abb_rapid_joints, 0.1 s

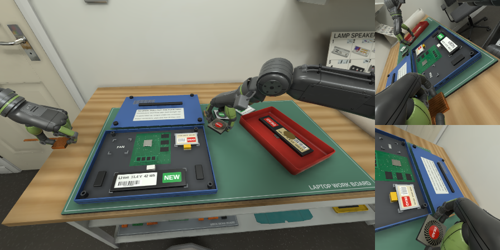R joints 108 58 -100 115 88 -56 21, 469 -163 858, 1 0 -100, 77 64 0, 51, tips 15 13 124, 24 79 125, 6 79 125, -10 43 56, -22 42 51. L joints 76 65 -59 87 118 -94 -67, 442 321 853, 0 -1 -100, 5 100 -1, 19, tips 16 -23 107, 17 -69 108, 6 -45 63, -10 -43 56, -22 -42 51. Torso joints 232. Base. Head -7 43. Camera 104 -10 1206, 72 -9 -68, -12 -99 0
T_ROB_R: MoveAbsJ [107.9,57.5,-99.7,115.2,88.1,-55.6,21.3], vmax, fine, tool0;
T_ROB_R: g_MoveTo 51.3;
T_ROB_R: Set_thumb [15.1,12.7,124.2];
T_ROB_R: Set_index [23.8,78.9,125.5];
T_ROB_R: Set_middle [6.3,79.1,125.4];
T_ROB_R: Set_ring [-10.5,42.5,55.9];
T_ROB_R: Set_little [-22.1,42.3,50.8];
T_ROB_L: MoveAbsJ [75.8,64.7,-59.2,86.6,118.4,-94.2,-67.2], vmax, fine, tool0;
T_ROB_L: g_MoveTo 19.2;
T_ROB_L: Set_thumb [16.4,-22.8,107.1];
T_ROB_L: Set_index [17.4,-68.9,108.4];
T_ROB_L: Set_middle [6.5,-45.1,62.8];
T_ROB_L: Set_ring [-10.0,-43.1,55.9];
T_ROB_L: Set_little [-22.0,-41.8,51.0];
Set_torso [232.2];
Set_base [0.0,0.0,0.0];
Set_head [-7.1,43.0];

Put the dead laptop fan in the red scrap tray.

T_ROB_R: MoveAbsJ [108.9,64.3,-100.6,115.6,86.6,-57.3,22.4], vmax, fine, tool0;
T_ROB_R: g_MoveTo 36.7;
T_ROB_R: Set_thumb [16.3,26.7,122.4];
T_ROB_R: Set_index [22.7,72.3,125.3];
T_ROB_R: Set_middle [6.1,72.5,124.2];
T_ROB_R: Set_ring [-10.7,42.8,55.8];
T_ROB_R: Set_little [-21.4,41.4,51.4];
T_ROB_L: MoveAbsJ [75.8,64.7,-59.3,86.6,118.4,-94.2,-67.2], vmax, fine, tool0;
T_ROB_L: g_MoveTo 4.3;
T_ROB_L: Set_thumb [16.3,-31.6,103.4];
T_ROB_L: Set_index [18.9,-58.1,103.7];
T_ROB_L: Set_ring [-10.1,-43.4,55.6];
T_ROB_L: Set_little [-21.6,-41.9,51.2];
